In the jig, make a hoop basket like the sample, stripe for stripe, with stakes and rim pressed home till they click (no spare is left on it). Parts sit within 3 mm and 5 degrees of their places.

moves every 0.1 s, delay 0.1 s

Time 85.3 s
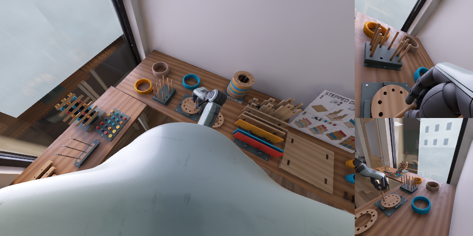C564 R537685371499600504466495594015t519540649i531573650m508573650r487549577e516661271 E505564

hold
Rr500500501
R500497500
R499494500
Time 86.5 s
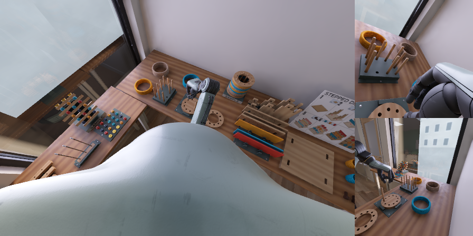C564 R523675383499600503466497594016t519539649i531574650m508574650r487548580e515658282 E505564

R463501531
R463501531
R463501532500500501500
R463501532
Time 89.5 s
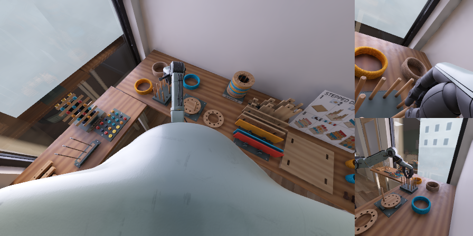C564 R489679412500600502466498594003t519545649i531567650m508568650r487548577e505649301 E505564

R538495475
R542499472
R543500472
R543501472
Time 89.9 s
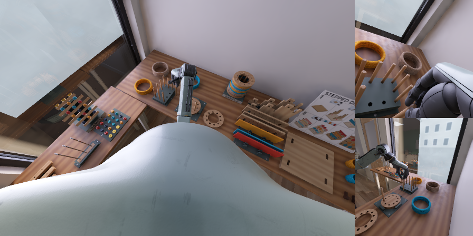C564 R506676401499600502466498594003t519545649i531567650m508568650r487548577e512654293 E505564

R543501472
R543501472
R543500472
R543500473
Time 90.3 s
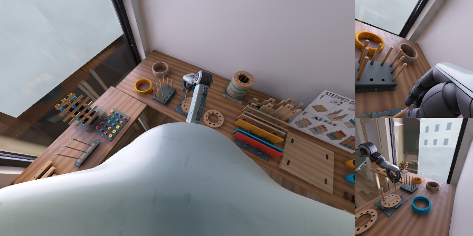C564 R525677388499600502466498594003t519545649i531567650m508568650r487548577e518656285 E505564

R542501474
R533504479
R519509487
R508510495
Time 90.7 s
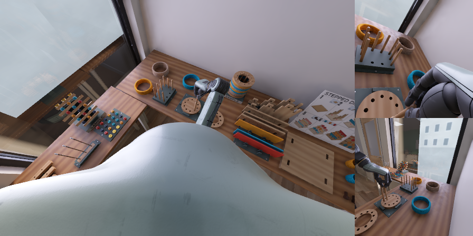C564 R541678378499600502466498594003t519545649i531567650m508568650r487548577e521658280 E505564

R502505499
hold
hold
R502501500
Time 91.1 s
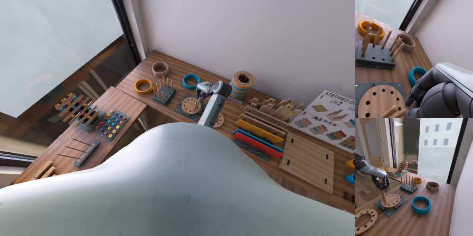C564 R543680377499600501466499594003t519545649i531567650m508568650r487548577e522658280 E505564

R504503500
R503503500
R501503500
R500505500
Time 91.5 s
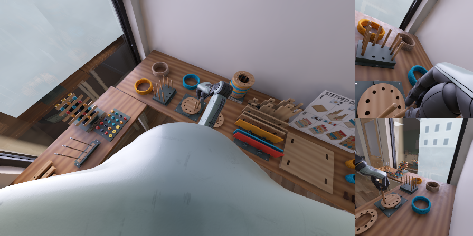C564 R544681377499600501466499594003t519545649i531567650m508568650r487548577e522658280 E505564

R500508500
R499510499501500499500
R497510499501500498500
R498506499
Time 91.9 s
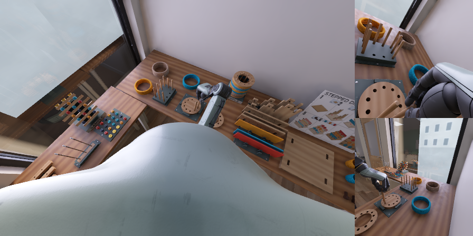C564 R543685377500600502466498594003t519545649i531567650m508568650r487548577e520658278 E505564

hold
hold
hold
Rt501501500i500499500
Rt500499500i500501500m500499500
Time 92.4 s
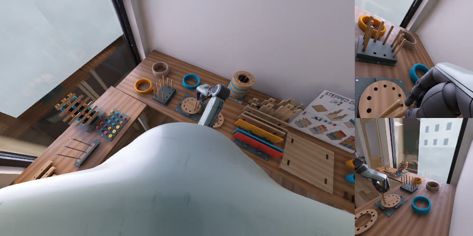C564 R543685377501600502466498594003t519545649i531567650m508568650r487548577e520659278 E505564

Rm500501500
Rt500499500i500501500
Rt500499500i500501500m500502500
Rt500498500i500502500m500502500
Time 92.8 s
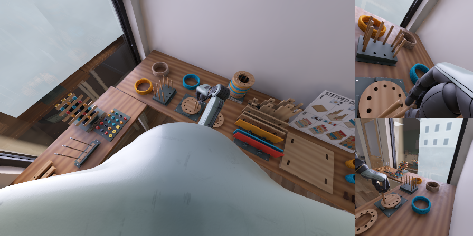C564 R543686377501600502466498594005t519544649i531568650m508569650r487548577e520659277 E505564

Rt500495500i500506500m500506500
Rt500495500m500506500r500500501
Rm500503500r500500502
hold
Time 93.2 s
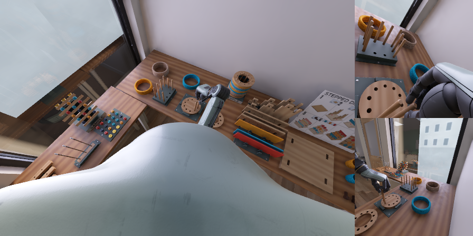C564 R543686377501600502466498594016t519539649i531574650m508574650r487548578e520659278 E505564

Rr500500502
hold
R499497500
R499493500
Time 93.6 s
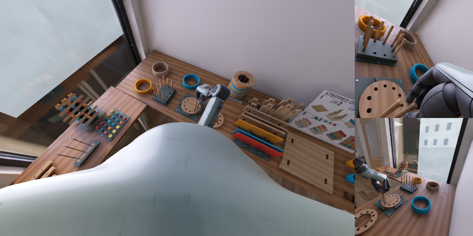C564 R543685377501600502466498594016t519539649i531574650m508574650r487548579e520659278 E505564

R500488500
R500482500
R499480501
R497484503500502500500
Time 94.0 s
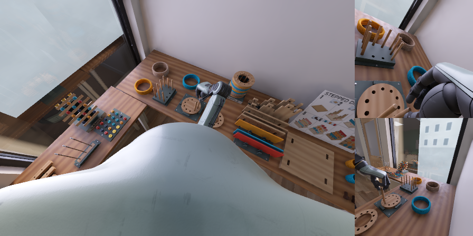C564 R543678377501600502466498594016t519539649i531574650m508574650r487548580e521658280 E505564

R491489508500506500500
R483495515500512500500
R478499520500517500500
R476501522500518500500
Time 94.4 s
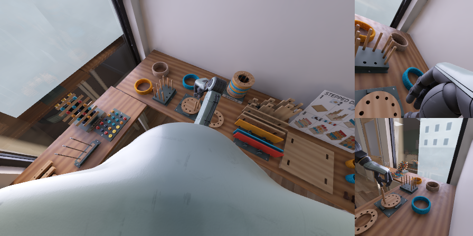C564 R536675383501600502483498599016t519539649i531574650m508574650r487548580e518658282 E505564

R475501522500517500500
R476500522501517500500
R476500521501518500500
R476501521501518501500
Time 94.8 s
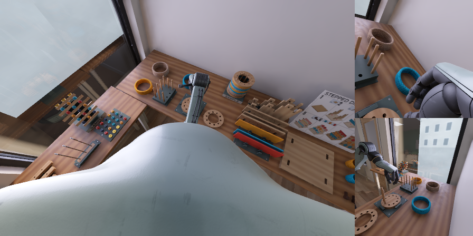C564 R526675393502600501510498599016t519539649i531574650m508574650r487548580e512657286 E505564

R476501522501518500500
R476500522500517500500
R475500521500517500500
R476500522501518500500
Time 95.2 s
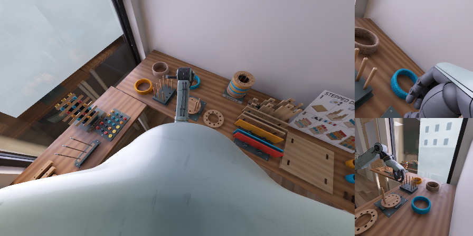C564 R515676402502600501537498593016t519539649i531574650m508574650r487548580e506654293 E505564

R476501522501518500500
R476501521500517500500
R476500521500517500500
R476500521500518500500
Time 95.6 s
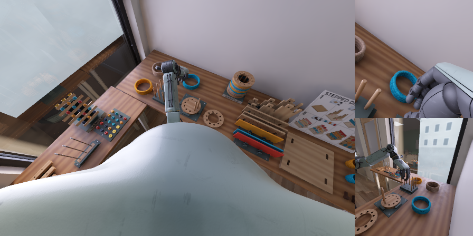C564 R504676412502600501561498579016t519539649i531574650m508574650r487548580e498647304 E505564

R476501521501518500500
R477501521501517500500
R481506518500514501500
R486515513500510501500
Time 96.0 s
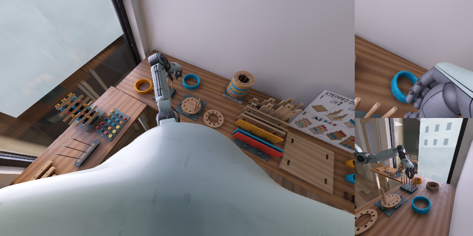C564 R494677421502600501579498561016t519539649i531574650m508574650r487548580e490637316 E505564

R493520507500506500500
R497519502
R500516500t500502500i500498500m500498500
R500513499
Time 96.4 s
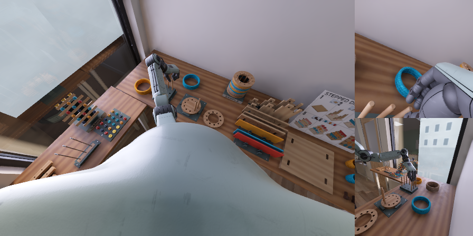C564 R492686423502600500582498557016t519539649i531574650m508573650r487548580e488635318 E505564

R500507500m500499500
R500503500
hold
hold
Rt500505500i500495500m500497500
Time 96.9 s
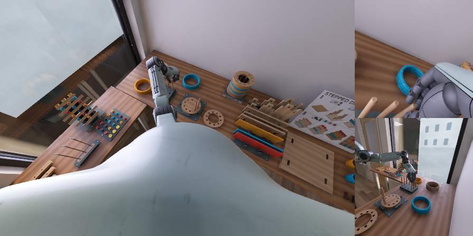C564 R492688423502600501582498557013t519540649i531572650m508572650r487548580e488635318 E505564

Rt500506500i500494500m500495500
Rt500506499i500494499
Rt500506499i500493499m500495500
R500497500t500503499i500498499m500499499
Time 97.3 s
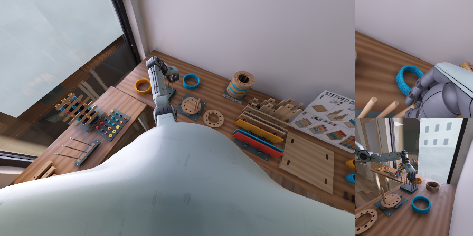C564 R492688423502600501582498557003t519545649i531566650m508568650r487548580e488635318 E505564

R500492500r500500499
R500486500i499501500r500500498
R500481500
R506480496m500499500r500500498
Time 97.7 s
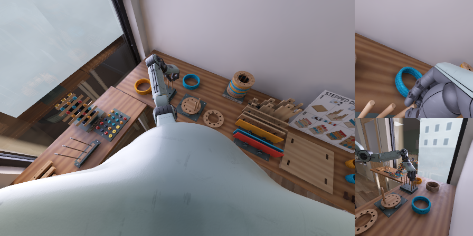C564 R492682423502600501582498557003t519546649i531567650m508569650r487548578e488635318 E505564

R517482488
R528488480
R535495475
R540500471
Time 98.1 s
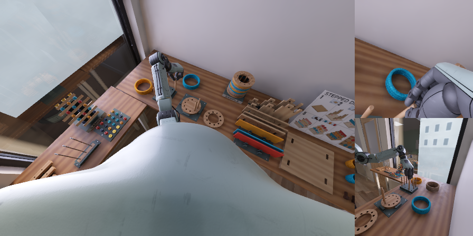C564 R503676415501600501582498557003t519546649i531567650m508569650r487548577e494641311 E505564

R541501471
R541500471
R540500471
R540501471
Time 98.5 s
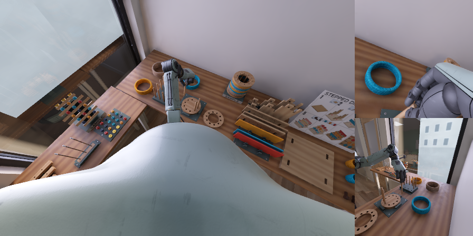C564 R521677402501600501582498557003t519546649i531567650m508569650r487548577e502650300 E505564

R541500471
R540500472
R538500473
R530503479
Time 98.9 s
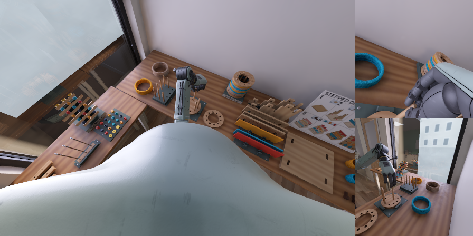C564 R539677390501600501582499557003t519546649i531567650m508569650r487548577e509655290 E505564

R517509488
R507510495
hold
hold
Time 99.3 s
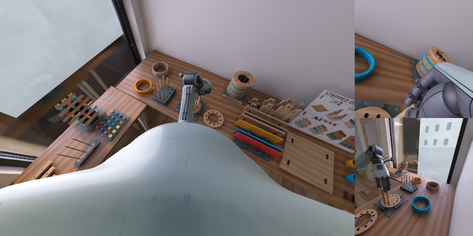C564 R544680386501600501582499557003t519546649i531567650m508569650r487548577e510657286 E505564

hold
hold
R501502501
R502503502
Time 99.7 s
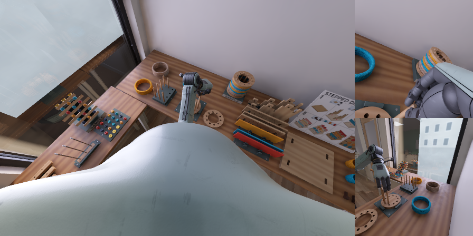C564 R544680386502600501582498557003t519546649i531567650m508569650r487548577e510657287 E505564

R501503501
R500504500
R500506499
R500507499
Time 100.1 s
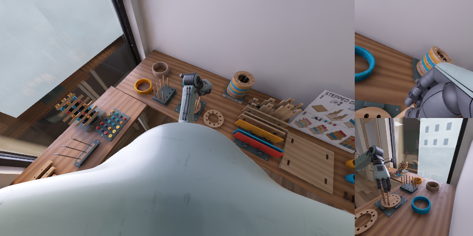C564 R544682387502600501582498557003t519546649i531567650m508569650r487548577e510657286 E505564

R499507499501500499500
R498506498502500498500
R498506497502500498500
R498504498502500499500
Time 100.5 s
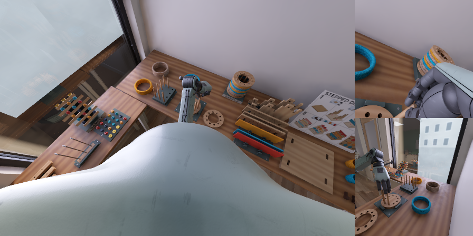C564 R544685386504600503582495557003t519546649i531567650m508569650r487548577e509658283 E505564

R498502498
R499501499
hold
hold
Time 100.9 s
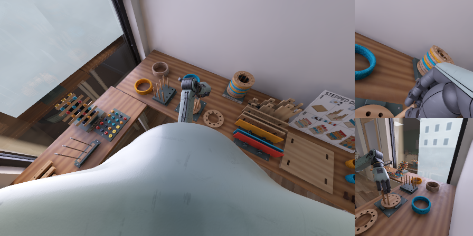C564 R544685386504600504582495557003t519546649i531567650m508569650r487548577e509658282 E505564

hold
Rt500501500
Rt500499500i500501500m500501500
hold
Rt500499500
Rt500499500i500502500m500502500
Rt500498500i500503500m500503500
Rt500494500i500508500m500507500
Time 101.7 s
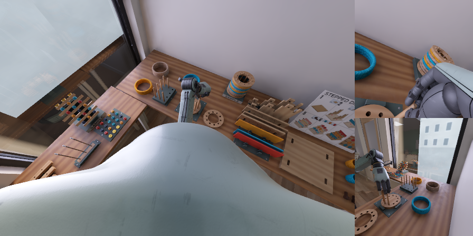C564 R543686385504600504582495557006t519544649i531569650m508570650r487548577e509658282 E505564

Ri500505500m500505500r500500502
Rm500502500
Rm500498500r500500502
R500497500m500498500
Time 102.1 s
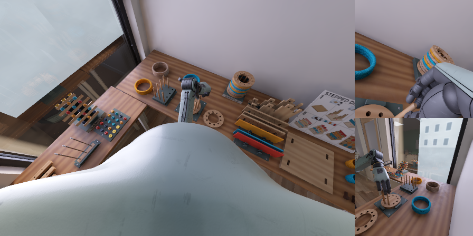C564 R543686385504600504582495557017t519539649i531574650m508575650r487548578e509658282 E505564

R500492500r500500501
R500486500
R500480500
R490480502
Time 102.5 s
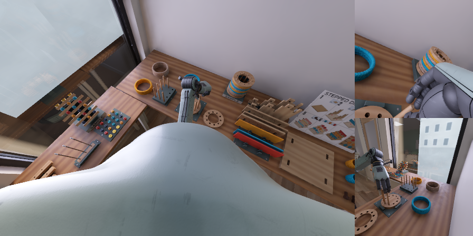C564 R543681385504600504582495557016t519539649i531574650m508574650r487548579e509658284 E505564

R476485504
R463491505
R454497505
R450501506499500501500
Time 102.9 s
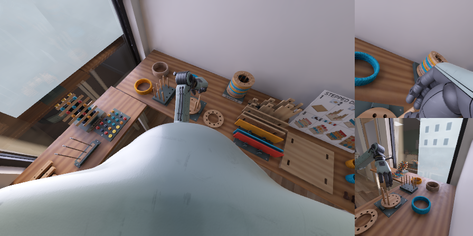C564 R531675387504600504582494557016t519539649i531574650m508574650r487548580e504657287 E505564

R449501507
R449501507
R450501506499499501500
R450501506
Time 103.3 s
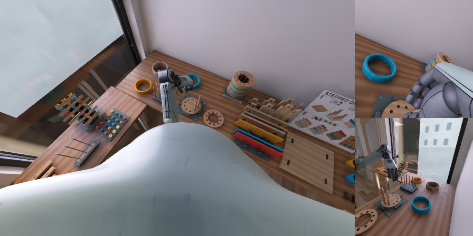C564 R508676390504600503582495557016t519539649i531574650m508574650r487548580e496655290 E505564

R449500507499500501500
R450501506
R450501506499500502500
R459508505
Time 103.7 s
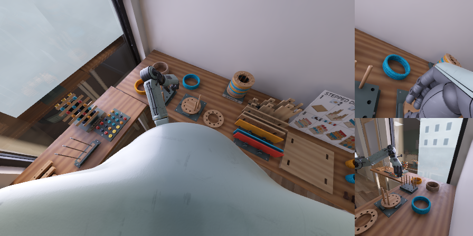C564 R486676392503600502582497557016t519539649i531574650m508574650r487548580e487651296 E505564

R473518504
R486522502
R496519500t500501500i500498500m500499500
R500515500t501503499i500498499
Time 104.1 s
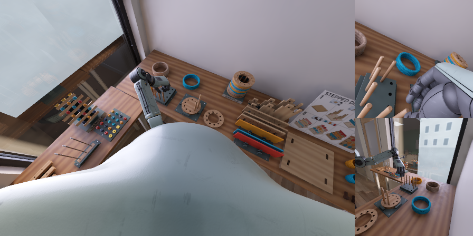C564 R475683394502600501582498557016t519539649i531574650m508574650r487548580e484650296 E505564

R501511500t500501500i500499500
R500507500t500501500i500499500m500499500
hold
hold
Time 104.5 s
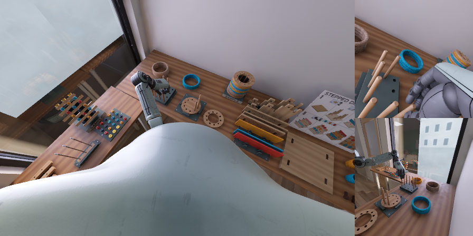C564 R475688394502600501582498557013t519540649i531572650m508573650r487548580e485650295 E505564

hold
Rt500502500i500497500m500497500
Rt500505500i500494500m500495500
Rm500495500
Rt500505500i500494500m500495500
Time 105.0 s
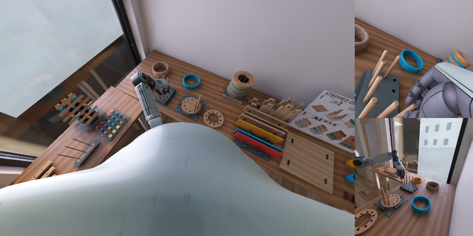C564 R475688394501600501582498557005t519544649i531567650m508568650r487548580e485651295 E505564

Rt500500499i500494500m500495500
Rt500502499i500498499m500499499r500500499
R501499500i499500499r500500498
R500494500
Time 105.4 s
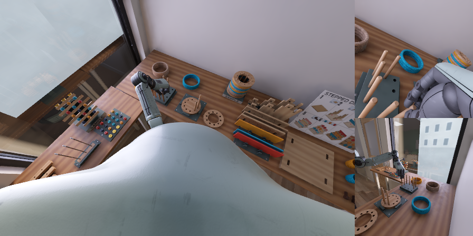C564 R475688394501600501582498557003t519543649i531565650m508567650r487548579e485651295 E505564

R500488500r500500498
R500482500
R504479500
R517481500
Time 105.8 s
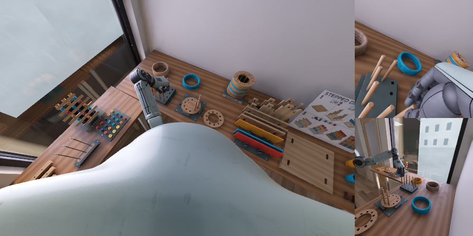C564 R476680394501600501582498557003t519544649i531566650m508567650r487548577e484650296 E505564

R531486500
R543494499
R549499500
R551500500
